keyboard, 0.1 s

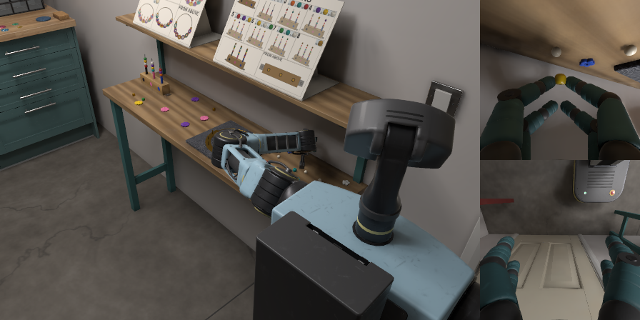R 618 635 384, -1 100 0, -69 0 73, 112, tips 19 -66 131, 19 66 131, -19 66 131, -19 -66 131. L 242 844 1280, 13 58 81, -99 0 15, 11, tips 18 14 131, 19 -13 131, -19 -10 129, -19 8 129. Base. Camera 1706, 0 58 81, 100 -1 0

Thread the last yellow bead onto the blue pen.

L> d4 r12 s19 e2 x11 middle 0 1 0 ring 0 -1 0
